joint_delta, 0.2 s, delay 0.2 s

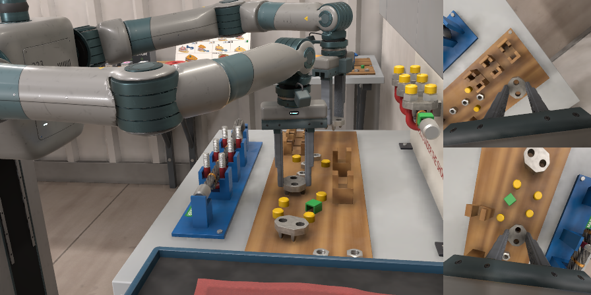R joints 89 14 -87 76 -91 93 -39, 683 -26 29, 0 0 -100, -98 -19 0, 45. L joints 98 36 -97 68 -83 90 4, 742 314 70, 0 0 -100, 47 88 0, 45. Torso joints 611. Camera 818 -1006 447, -27 91 -33, 96 26 -6

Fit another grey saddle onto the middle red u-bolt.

R510502506505507508503490 L501501500502500501501490
